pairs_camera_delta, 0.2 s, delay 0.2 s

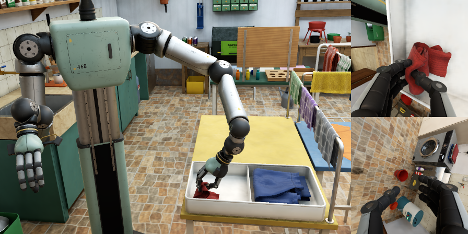R -405 194 964, 25 92 -30, 23 -36 -90, 40, tips 0 -30 145, 23 28 147, 0 28 147, -23 28 147. L 111 282 1386, -48 76 44, 85 53 1, 5, tips 0 11 145, 23 -4 146, 0 -11 149, -23 -2 147. Base. Camera 869, -4 -93 -37

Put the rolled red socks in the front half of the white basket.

R: position x=+0 y=+0 z=+0 rotation rx=+0.0 ry=+0.0 rz=-0.1 grip=-1 thumb thumb_x=+0 thumb_y=+0 thumb_z=+0 index index_x=+0 index_y=+0 index_z=+0 middle middle_x=+0 middle_y=+0 middle_z=+0 ring ring_x=+0 ring_y=+0 ring_z=+0 | L: position x=+8 y=+2 z=+0 rotation rx=+0.4 ry=-0.6 rz=+1.6 grip=-5 thumb thumb_x=+0 thumb_y=-10 thumb_z=-4 index index_x=+0 index_y=+4 index_z=-1 middle middle_x=+0 middle_y=+11 middle_z=-4 ring ring_x=+0 ring_y=+4 ring_z=-2 | base forward=+0 left=+0 turn_left=+0.0
